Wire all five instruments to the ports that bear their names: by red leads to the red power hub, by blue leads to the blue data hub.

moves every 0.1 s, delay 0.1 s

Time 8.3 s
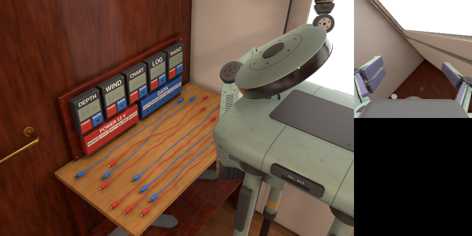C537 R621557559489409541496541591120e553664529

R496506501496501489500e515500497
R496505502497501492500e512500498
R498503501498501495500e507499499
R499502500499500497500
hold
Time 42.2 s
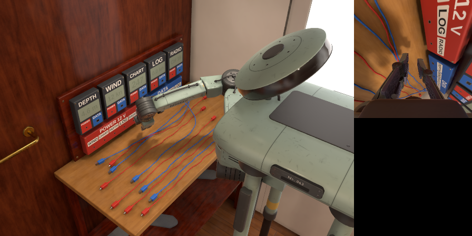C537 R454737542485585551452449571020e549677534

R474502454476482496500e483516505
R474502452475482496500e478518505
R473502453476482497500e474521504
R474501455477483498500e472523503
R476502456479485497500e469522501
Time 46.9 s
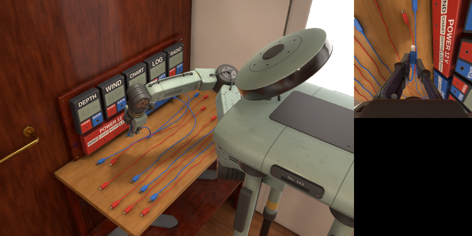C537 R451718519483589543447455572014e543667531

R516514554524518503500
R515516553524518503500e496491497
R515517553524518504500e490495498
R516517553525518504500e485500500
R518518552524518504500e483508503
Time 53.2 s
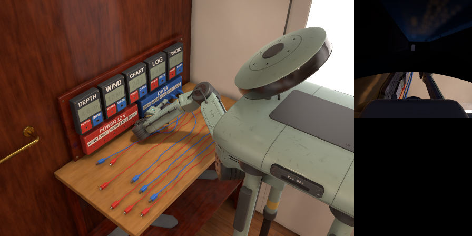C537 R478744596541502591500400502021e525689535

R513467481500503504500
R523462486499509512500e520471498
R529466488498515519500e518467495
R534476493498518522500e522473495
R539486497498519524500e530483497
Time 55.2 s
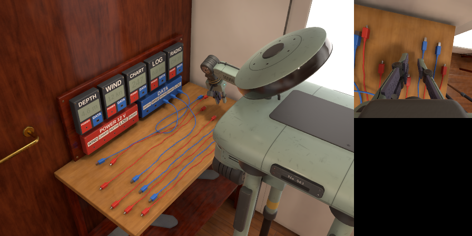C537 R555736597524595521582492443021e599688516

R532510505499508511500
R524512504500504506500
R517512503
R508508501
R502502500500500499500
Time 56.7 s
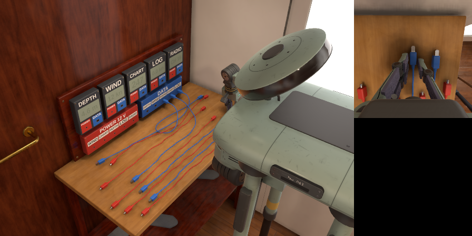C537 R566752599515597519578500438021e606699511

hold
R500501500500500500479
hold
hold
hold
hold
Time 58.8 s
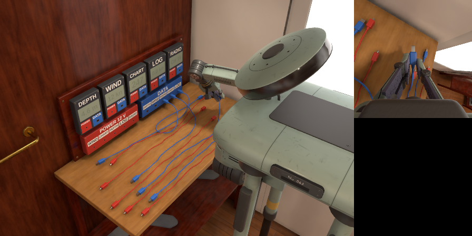C537 R544723588554574540584454472014e587671520

R462494488503482475500
R462502489502483476500
R462509490502483476500
R463515492502482476500e455498514
R463518493502482475500e453501513
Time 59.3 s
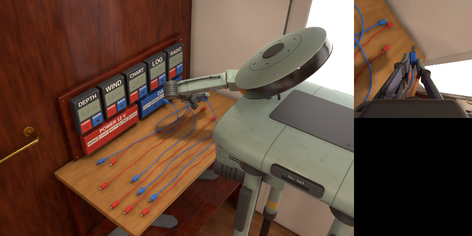C537 R524724582565544562561421493014e565666528

R463519493503482475500e452505512
R462520493503482476500e451505509
R462520493502482476500e446501504
R463520493502483477500e447502501
R459522494502484479500e445507499
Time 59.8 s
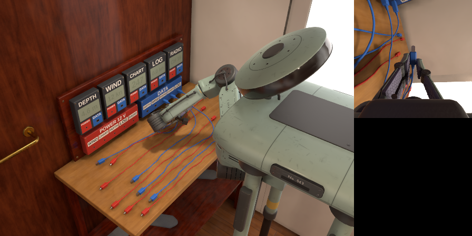C537 R504734579553512584520402502014e538668531

R455523496501487483500e448515498
R455521501500493490500e456519498
R460516508
R467511514
R475506517
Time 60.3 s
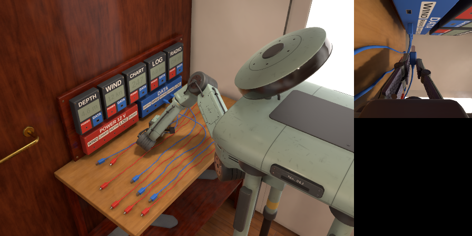C537 R482744580542501591499400502014e516678531

R483502514
R488500510
R493500506
R498500502
hold
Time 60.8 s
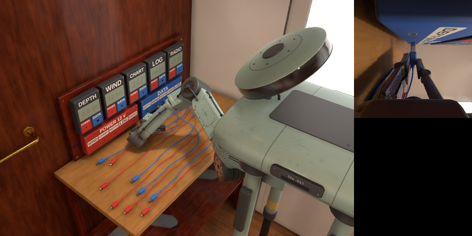C537 R475745585542501591499400502014e513681530

hold
hold
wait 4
R499501501
R497501502
R496500502500499500500
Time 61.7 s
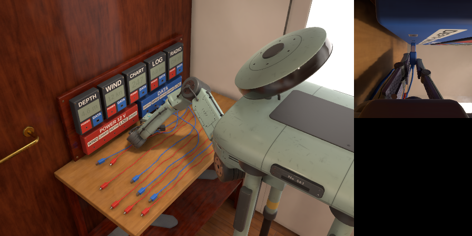C537 R474745585542501591500400502014e513681530

R496500503
R496500503e495499498
R496500503
R496499503
R497500503
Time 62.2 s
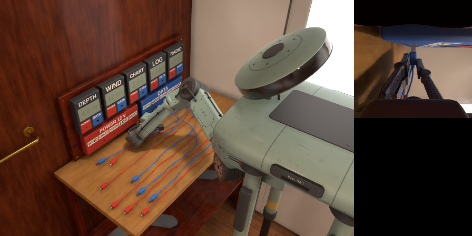C537 R472745587541501591499400502014e512681530

R497500503
R496501503
R495501504
R495500504
R495500504
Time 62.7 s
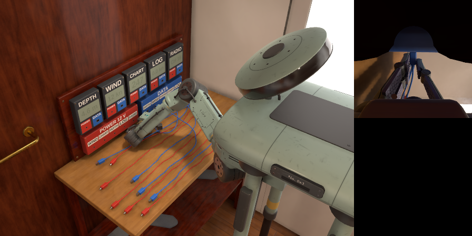C537 R471745588542501591500400502014e511682529

R494500505
R493500506
R493500506
R493500506
R492500507
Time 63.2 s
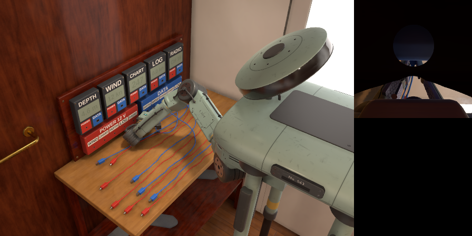C537 R470745589543501590499400502014e510683529

R491500508
R499501501500499500500
hold
hold
hold
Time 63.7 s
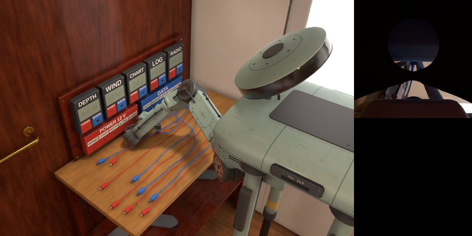C537 R470745589543501590499400501014e510683529

hold
hold
R500500500500500500500
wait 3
R500500500500500500510
R500500500500500500506
hold
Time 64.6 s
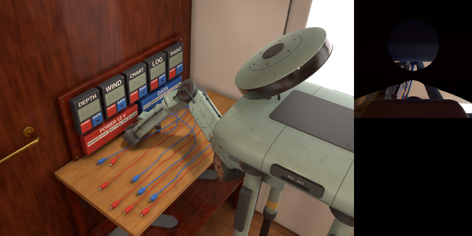C537 R470745589543501590499400501020e510683529

hold
R500500499
R497499491500498500500
R493497481
R503487476500500502500
R519476475500502503500e516475500
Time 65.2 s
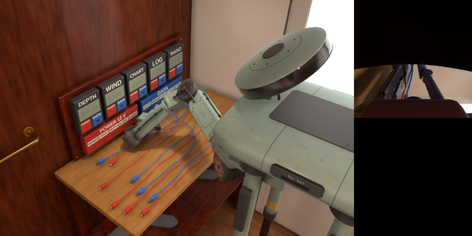C537 R468744583541501591500400502020e510681529

R536475482499507509500e527469501
R546481490498513517500e534472502
R551489498498517522500e542481504
R551495502497519525500e548490506
R550500505497519525500e551494505
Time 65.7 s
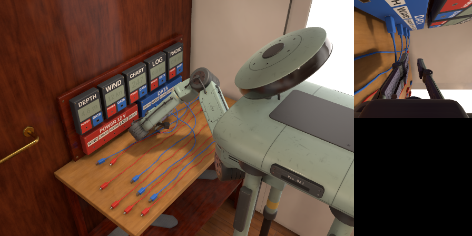C537 R489735577555517582526403502020e530669531

R550502507497519525500e553495502
R548503507498518524500e553495498
R549502507498519525500
R548502507497519524500
R548503507497518524500
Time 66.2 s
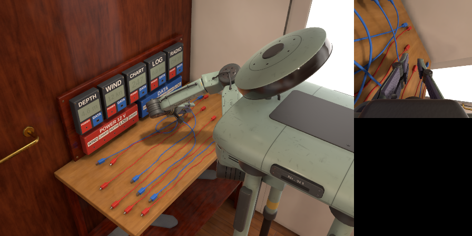C537 R515735580564549560566425490020e559667529

R547503506497518524500
R546502506498518524500e556503480
R547502507498518525500e555505476
R547502507497518525500e554509473
R548502507497518525500e551514472
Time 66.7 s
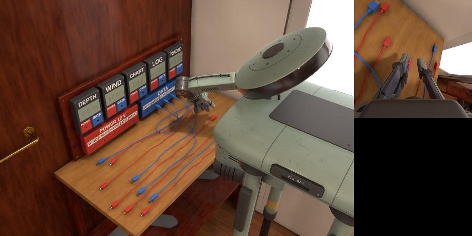C537 R540737584551578537586459468020e589670518

R546502507498518524500e546518472
R545502507498517523500e540518472
R544503507497516522500
R542504506498513518500
R537505505499508512500
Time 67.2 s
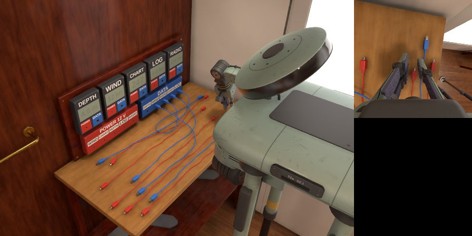C537 R564738588522596520581494442020e609680504

R529508505500504506500
R520510504
R510509502
hold
hold
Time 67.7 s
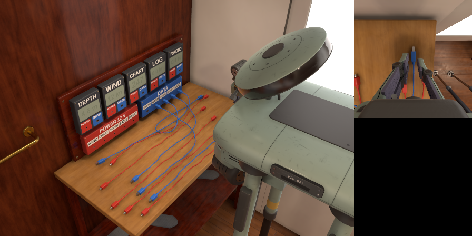C537 R575742590515597519578500438020e613684501

hold
R500500500
hold
R500506499e500500500
R499514498e502503498
R499519498500499500500
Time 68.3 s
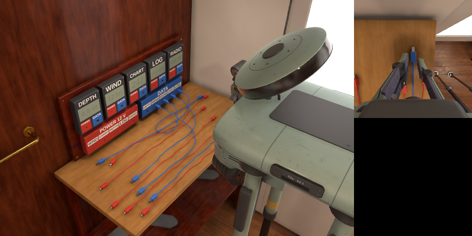C537 R575744589515597519578500438020e614685500

R500519499
R500516500
R500511500
R500507499
hold
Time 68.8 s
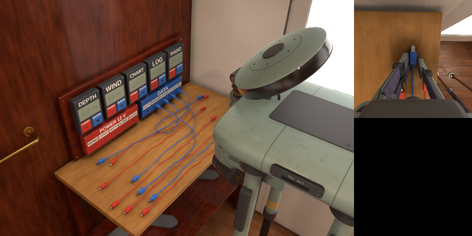C537 R575752589515597519579500438020e614688501

hold
R500501500499500500480
hold
hold
hold
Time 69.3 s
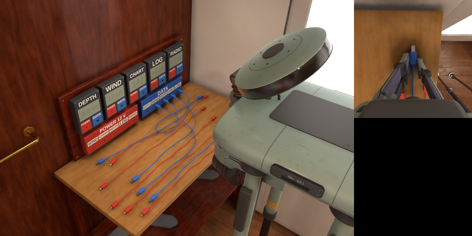C537 R575752589515597519579500438015e614689501

hold
hold
hold
R499491500
R496480499e497487501
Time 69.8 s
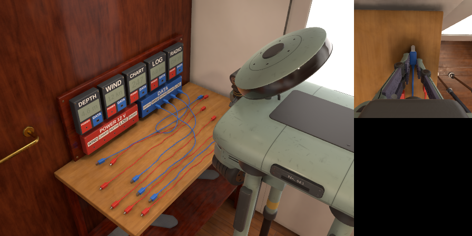C537 R575751589515597519579500438014e614688501

R485471498501498497500e493480504
R473467498501495493500e486475510
R464466497501490487500
R461468496502486481500
R458468496503484477500
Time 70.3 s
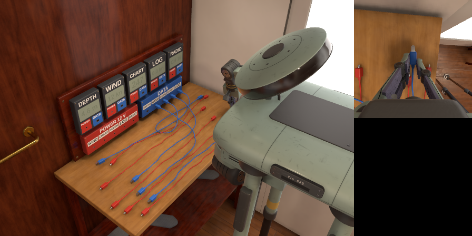C537 R563736588526594523584490447014e605675507

R458468496502484476500
R457469496502483476500e460479523
R456470495502482476500e460489524
R454478492503483476500e459493523
R452487490503483477500e456494522
